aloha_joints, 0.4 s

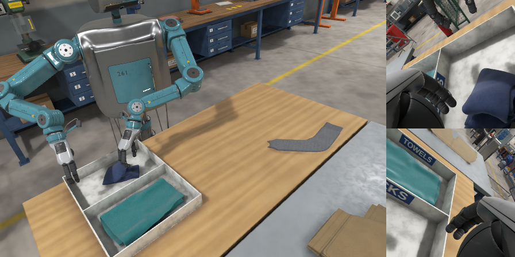R joints 27 69 -41 118 38 -58 49, 449 -342 931, 0 0 -100, 100 0 0, 59, tips 15 10 125, 21 84 126, 4 84 125. L joints 65 3 -93 88 32 -60 52, 418 -131 886, 1 0 -100, -72 69 0, 47, tips 15 -16 124, 21 -78 125, 4 -78 125. Torso joints 370. Base. Camera 1301 -170 1594, -77 29 -57, 41 91 -8
[1.136, 0.048, -1.621, 1.528, 0.554, -1.041, 0.911, 0.49, 0.015, -0.016, 0.124, 0.021, -0.078, 0.125, 0.004, -0.078, 0.125, 0.472, 1.206, -0.711, 2.057, 0.662, -1.012, 0.856, 0.62, 0.015, 0.010, 0.125, 0.021, 0.084, 0.126, 0.004, 0.084, 0.125, 0.370, 0.000, 0.000, 0.000]

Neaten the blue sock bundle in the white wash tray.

[1.206, 0.061, -1.651, 1.465, 0.814, -0.847, 0.545, 0.52, 0.015, -0.014, 0.124, 0.021, -0.079, 0.125, 0.004, -0.079, 0.125, 0.472, 1.207, -0.711, 2.057, 0.663, -1.011, 0.856, 0.62, 0.015, 0.009, 0.125, 0.021, 0.084, 0.126, 0.004, 0.084, 0.125, 0.370, 0.000, 0.000, 0.000]
